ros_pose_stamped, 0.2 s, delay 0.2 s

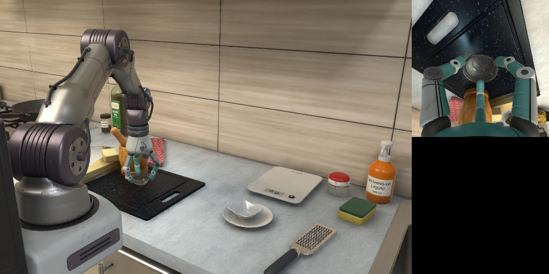R 450 181 67, 0 0 -100, -45 89 0, 54, tips 0 -34 123, 29 17 123, -29 17 123. Camera -294 -561 526, 78 54 -31, 57 -82 1
pose: {position: {x: 0.4503, y: 0.1812, z: 0.0671}, orientation: {x: -0.231, y: 0.973, z: -0.001, w: 0.001}}
gripper: {position: 0.0541}
thumb: {thumb_x: 0.0000, thumb_y: -0.0337, thumb_z: 0.1230}
index: {index_x: 0.0290, index_y: 0.0168, index_z: 0.1227}
middle: {middle_x: -0.0295, middle_y: 0.0170, middle_z: 0.1227}

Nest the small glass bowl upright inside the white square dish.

pose: {position: {x: 0.4682, y: 0.0900, z: 0.0848}, orientation: {x: -0.142, y: 0.990, z: -0.001, w: -0.002}}
gripper: {position: 0.0392}
thumb: {thumb_x: 0.0000, thumb_y: -0.0304, thumb_z: 0.1223}
index: {index_x: 0.0231, index_y: 0.0134, index_z: 0.1212}
middle: {middle_x: -0.0226, middle_y: 0.0137, middle_z: 0.1211}
